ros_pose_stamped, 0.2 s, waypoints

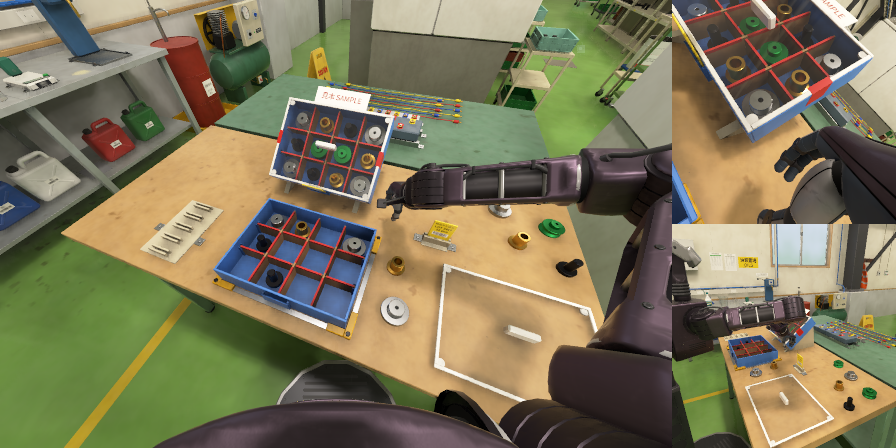R 517 -149 88, 5 2 -100, 100 1 5, 36, tips 12 15 104, 20 64 105, 5 63 105, -8 34 55, -18 33 50. Base. Head 0 52. Camera 126 -2 528, 62 0 -79, 0 -100 0
pose: {position: {x: 0.5169, y: -0.1494, z: 0.0882}, orientation: {x: 0.703, y: 0.711, z: 0.023, w: 0.010}}
gripper: {position: 0.0358}
thumb: {thumb_x: 0.0124, thumb_y: 0.0151, thumb_z: 0.1044}
index: {index_x: 0.0201, index_y: 0.0638, index_z: 0.1053}
middle: {middle_x: 0.0052, middle_y: 0.0632, middle_z: 0.1052}
ring: {ring_x: -0.0084, ring_y: 0.0338, ring_z: 0.0552}
little: {little_x: -0.0179, little_y: 0.0327, little_z: 0.0497}
base: {forward: 0.0000, left: 0.0000, turn_left: 0.000}
head: {pan: 0.000, tilt: 0.907}

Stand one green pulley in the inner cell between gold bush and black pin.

pose: {position: {x: 0.5682, y: -0.2463, z: 0.0830}, orientation: {x: 0.764, y: 0.645, z: 0.012, w: 0.008}}
gripper: {position: 0.0351}
thumb: {thumb_x: 0.0126, thumb_y: 0.0149, thumb_z: 0.1044}
index: {index_x: 0.0201, index_y: 0.0639, index_z: 0.1052}
middle: {middle_x: 0.0052, middle_y: 0.0634, middle_z: 0.1053}
ring: {ring_x: -0.0085, ring_y: 0.0343, ring_z: 0.0545}
little: {little_x: -0.0175, little_y: 0.0330, little_z: 0.0489}
base: {forward: 0.0001, left: 0.0000, turn_left: 0.000}
head: {pan: 0.000, tilt: 0.905}
